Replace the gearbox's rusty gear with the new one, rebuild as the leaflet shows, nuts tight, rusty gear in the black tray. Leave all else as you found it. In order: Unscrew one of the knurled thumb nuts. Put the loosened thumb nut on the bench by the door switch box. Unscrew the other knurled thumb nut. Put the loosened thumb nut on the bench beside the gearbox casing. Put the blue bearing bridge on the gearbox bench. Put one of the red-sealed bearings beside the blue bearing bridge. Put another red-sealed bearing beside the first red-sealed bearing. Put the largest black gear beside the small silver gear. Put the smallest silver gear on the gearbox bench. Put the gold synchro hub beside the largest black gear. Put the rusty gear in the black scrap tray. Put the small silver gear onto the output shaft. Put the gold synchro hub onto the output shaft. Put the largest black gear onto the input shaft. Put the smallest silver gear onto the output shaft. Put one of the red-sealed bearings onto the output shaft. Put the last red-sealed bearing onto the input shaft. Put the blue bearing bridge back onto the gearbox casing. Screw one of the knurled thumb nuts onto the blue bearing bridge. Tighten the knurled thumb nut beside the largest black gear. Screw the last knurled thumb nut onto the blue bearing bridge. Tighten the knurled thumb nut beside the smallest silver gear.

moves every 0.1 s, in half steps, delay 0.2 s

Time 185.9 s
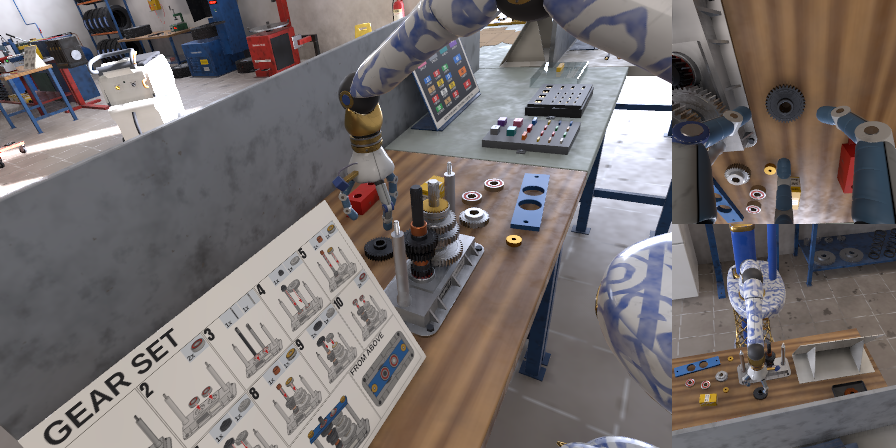C533 R503617428501600500470501595082t500450646i543525646m458524646e555515382

hold
R500502500
R500500500
hold
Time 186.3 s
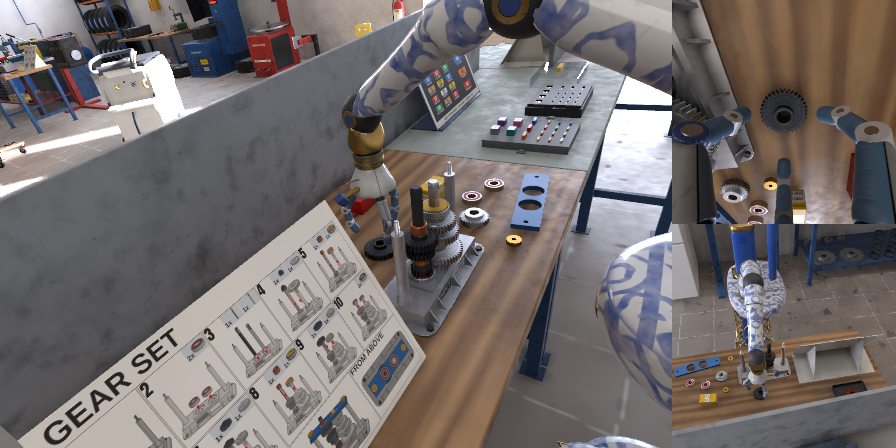C533 R503621429500600500472500596082t500450646i543525646m458524646e555516382

hold
R498512499
R498528499
R498544499
R498550499
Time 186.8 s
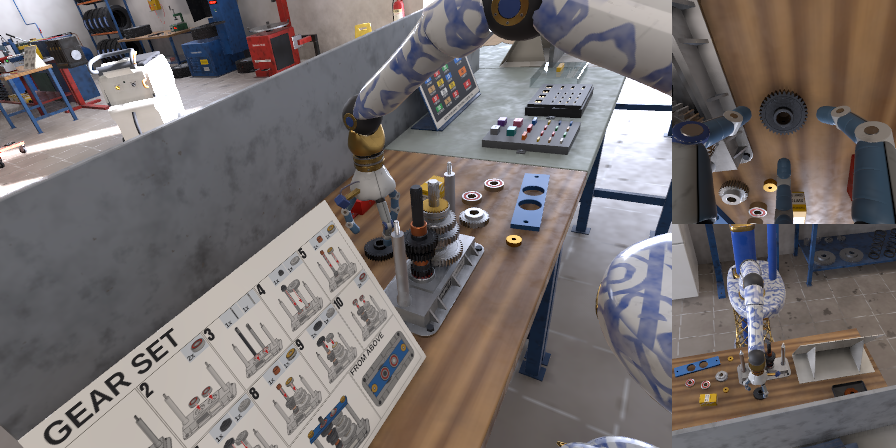C533 R503624429500600500472500596082t500450646i543525646m458524646e554518383

R498544499
R501532498
R501516498
hold
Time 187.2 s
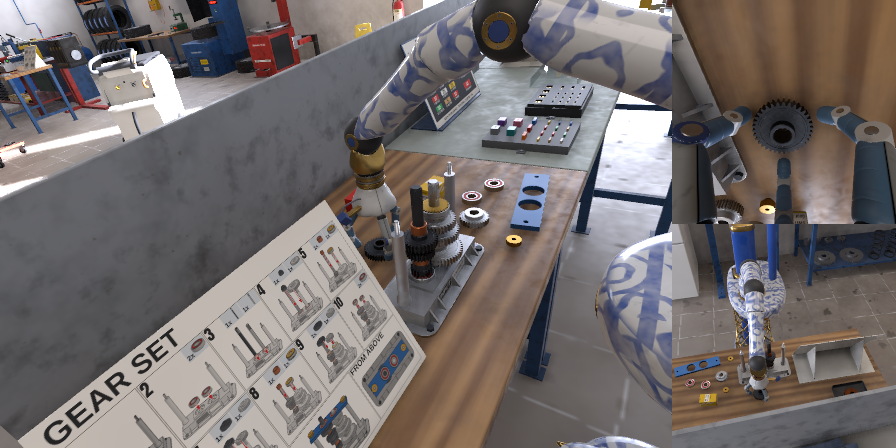C533 R503633428500600500472500596082t500450646i543525646m458524646e552524384

R500500500
hold
Rt500503500i498499500m503499500
Rt500505500i496497500m504497500
Rt500505500m504497500
Rt500505500i496498500m504497500
Rt500505500i496498500m504498500
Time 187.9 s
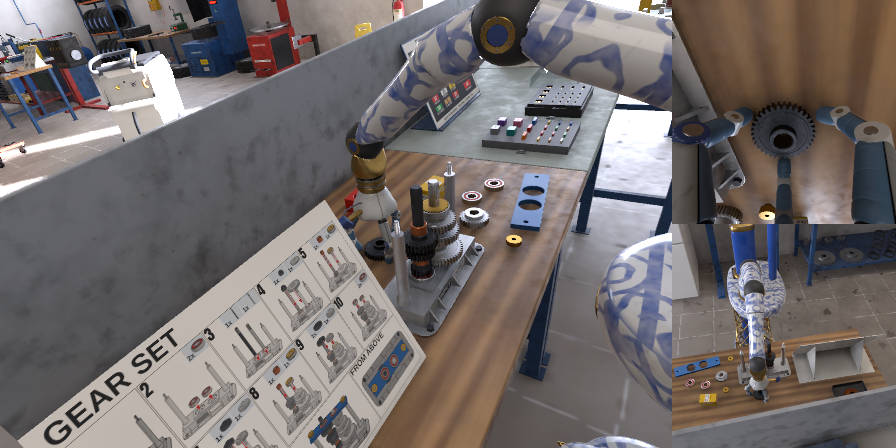C533 R503634428500600500472500596076t500454646i541523646m460523646e552524384

Rt500505500i496498500m504498500
Rt500505500i496498500m504498500
Rt500499500i496498500m504498500
Rt500501500i499500500m500500501
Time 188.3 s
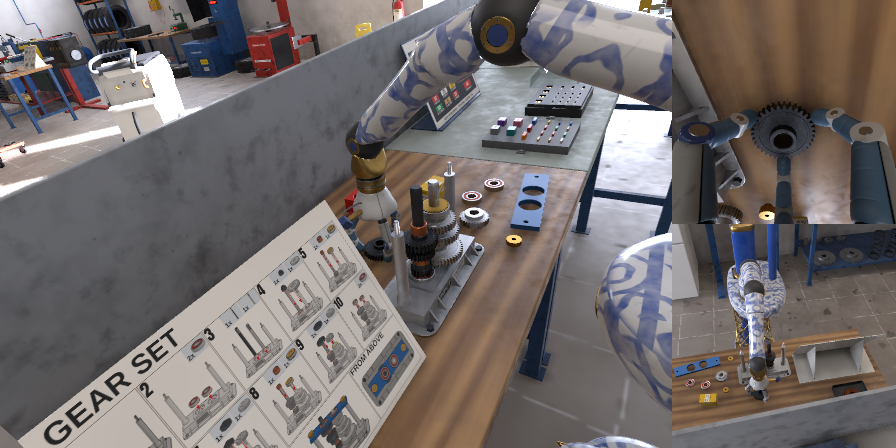C533 R503634428500600500472500596067t500459646i536521646m464520646e552524384

Rt500509498i490494498m510494498
Rt500519495i480488493m521488493
Rt500524493i472484489m528484488
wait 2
R500484500
R500468500
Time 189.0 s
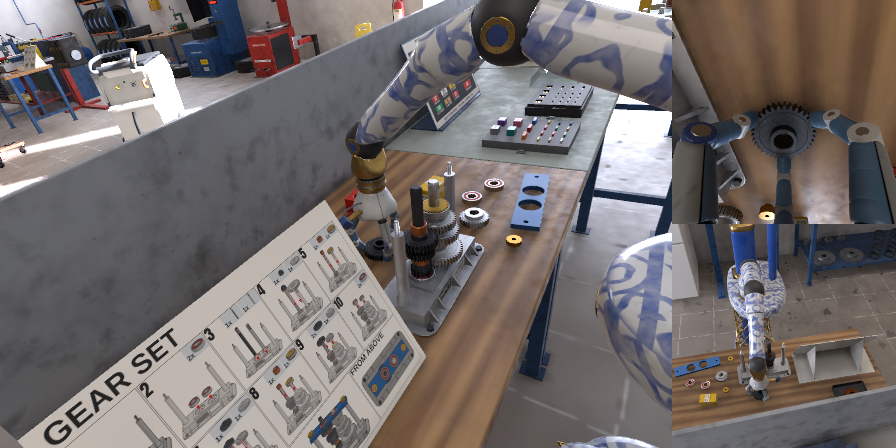C533 R503634428500600500472500596062t500460646i534520646m467519646e552524384

R501440498500490500500
R502414494500478500500
R506394487500456500500
R509388480500434500500
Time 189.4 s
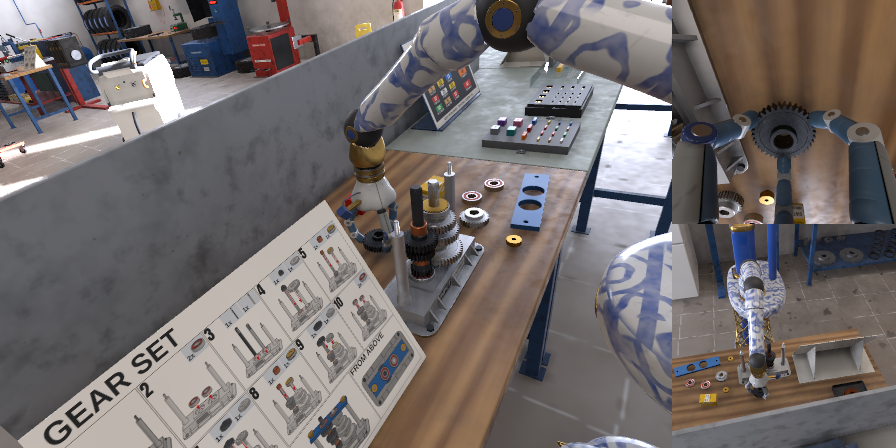C533 R503623428500600500464500593062t500461646i534520646m467519646e555516382

R512394472499418497500i474483489m526484489
R512408468499410497500
R513416464499406497500
R515420459498406499500
